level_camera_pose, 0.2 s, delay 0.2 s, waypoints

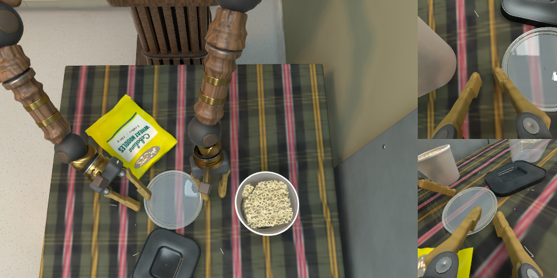R -179 936 136, 74 44 -51, -67 45 -59, 25. L 3 943 156, 9 87 -49, -98 0 -18, 25. Camera 961, -1 95 30, 100 1 0
R455734284574544449433545441025 L501736289509587451402500482025

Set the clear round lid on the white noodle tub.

R458729284574544449433545441025 L498731289509587452402500482025
